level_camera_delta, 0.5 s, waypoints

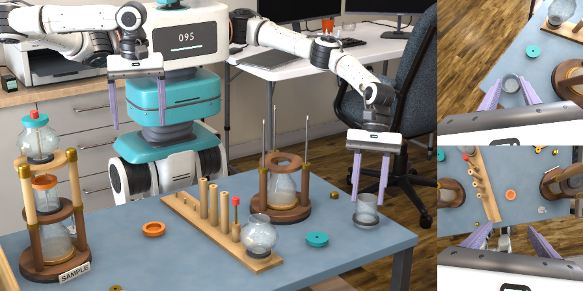R -205 522 1408, 0 100 1, -98 0 -19, 100. L 347 706 1333, -16 86 -48, -95 0 32, 51. Base. Camera 779, -1 39 92, 100 2 0

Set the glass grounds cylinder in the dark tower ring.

R500500500 L454369478501496500491 B500500500
